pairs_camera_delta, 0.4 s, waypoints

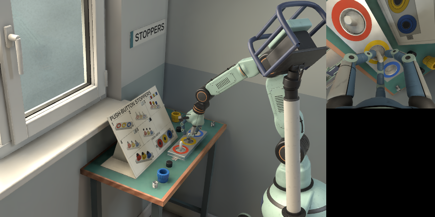R 126 129 1866, -27 78 56, 3 -58 82, 24, tips 0 -20 146, 17 10 146, -18 10 147. Base. Camera 997, 5 -89 -44

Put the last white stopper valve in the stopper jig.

position x=+0 y=-24 z=-3 rotation rx=+0.2 ry=+0.3 rz=+0.6 grip=+1 thumb thumb_x=+0 thumb_y=-1 thumb_z=+0 index index_x=+0 index_y=+0 index_z=+0 middle middle_x=+0 middle_y=+0 middle_z=+0 | base forward=+0 left=+0 turn_left=+0.0
